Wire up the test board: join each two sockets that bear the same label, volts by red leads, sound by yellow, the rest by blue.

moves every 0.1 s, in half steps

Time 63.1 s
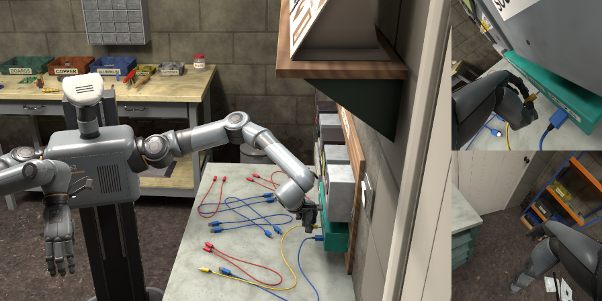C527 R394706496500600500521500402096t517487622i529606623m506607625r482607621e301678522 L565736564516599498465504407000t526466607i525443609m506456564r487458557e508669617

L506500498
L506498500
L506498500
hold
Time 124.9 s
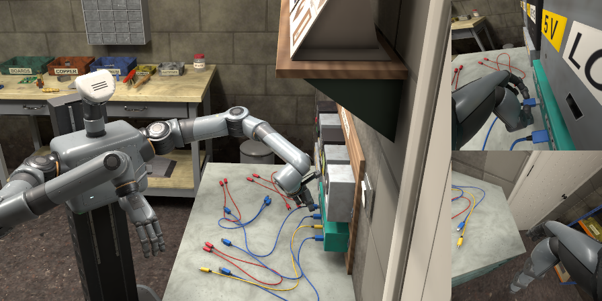C527 R444706512500600500559500419096t517487622i529606623m506607625r482607621e348678498 L571734592550586494509488401003t517468608i525442609m506455564r486457557e509675643

Lt502494498i500505497m500500501
Lt502494498i500506497m500499499r500500499
Lt502493497
L504500500500500498500t502489495i499511493m500501500
L508500499498500494500t504482491i499516489m500500501r500500501
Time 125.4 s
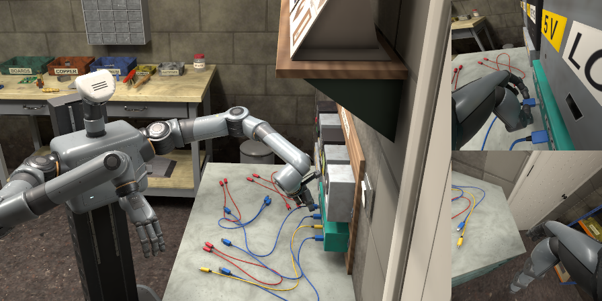C527 R444706512500600500559500419096t517487622i529606623m506607625r482607621e348678498 L571734592550586494509488401002t517468607i525442609m506455564r487458557e509675643

L510500499499500492500t505479490i499519487r500500501
L512500499499500492500m500499499r500500499
L514502497499500492500
L516502497i498520486
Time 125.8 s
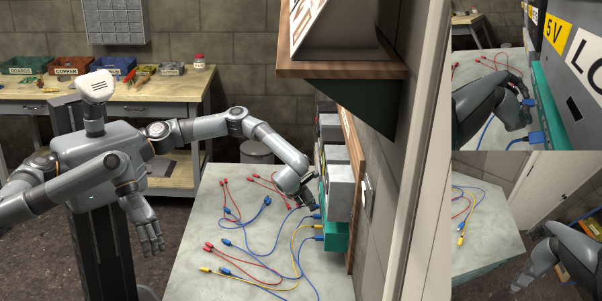C527 R443706512500600500559500419096t517487622i529606623m506607625r482607621e348678498 L573734592556583494509487401002t515466607i525442610m506455564r486458557e509675643

L518502497
L520502497500500500500
L520504497
hold
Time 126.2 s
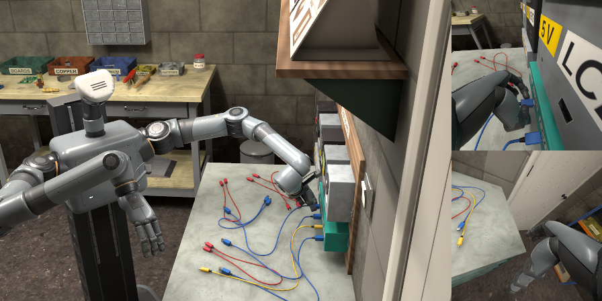C527 R443705512500600500559500419096t517487622i529606623m506607625r482607621e348678498 L574733592556583494509487401001t513466607i525442610m506455564r486458556e509675642

L514504497
hold
hold
hold
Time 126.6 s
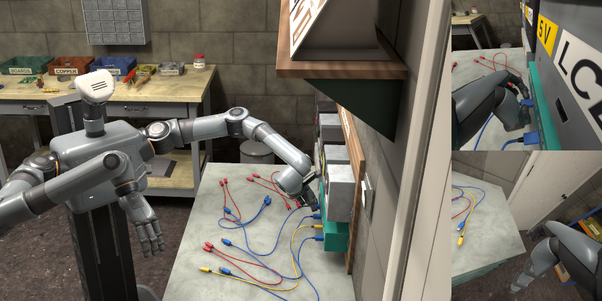C527 R443706512500600500559500419096t517487622i529606623m506607625r482607621e348678498 L575733592556583494509487401001t513466607i525442610m506455564r486458556e509675642

L504502500t506489495i499512493
L502502500t501499500i500501500
L500500502t500501500i500499500
L498500502t500502500i500498500
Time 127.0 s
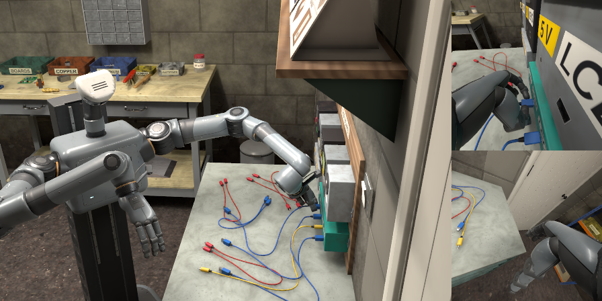C527 R444706512500600500559500419096t517487622i529606623m506607625r482607621e348678498 L575733592556583494509487401003t513467607i525441610m506455564r486458556e509675643

L494504502500500498500t500502500i500498500
L488506501500502496500t500503500i500497500
L484506501502502494500
L484506503502502494500t501501500m500501503r500501502
